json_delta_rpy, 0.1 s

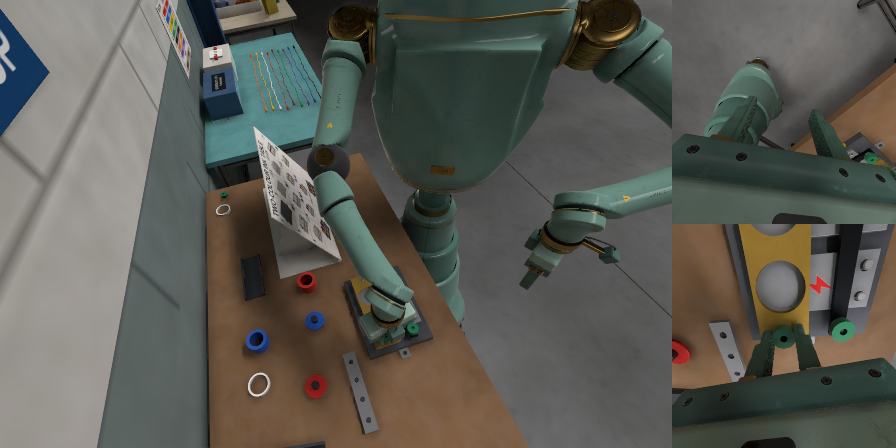R 518 -86 57, 0 0 -100, -62 78 0, 25. L 337 225 142, -1 0 -100, 84 -54 0, 66. Base. Camera 802 -66 806, -61 -23 -76, -24 97 -10

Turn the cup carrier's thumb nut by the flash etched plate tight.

{"right": {"grip": 0.00}}
